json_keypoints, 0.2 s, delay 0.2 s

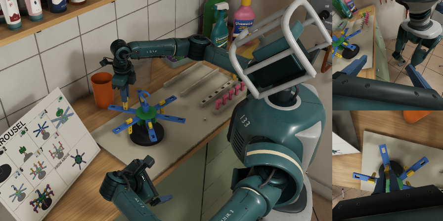R 575 -200 183, -1 0 -100, -6 -100 0, 11. L 348 174 184, -37 -71 -59, -65 66 -38, 110. Base. Camera 138 927 1091, 19 -75 -63, -97 -24 0
{"right": {"points": [576.5, -199.3, 302.7, 576.4, -184.3, 182.6, 574.4, -215.0, 182.7]}, "left": {"points": [392.4, 259.1, 255.9, 305.5, 216.2, 159.8, 390.3, 130.9, 209.1]}, "base": [0.0, 0.0, 0.000]}

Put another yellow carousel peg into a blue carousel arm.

{"right": {"points": [576.3, -199.4, 299.0, 575.8, -189.7, 179.0, 574.5, -209.6, 179.1]}, "left": {"points": [392.4, 259.0, 255.9, 305.5, 216.1, 159.9, 390.3, 130.8, 209.2]}}
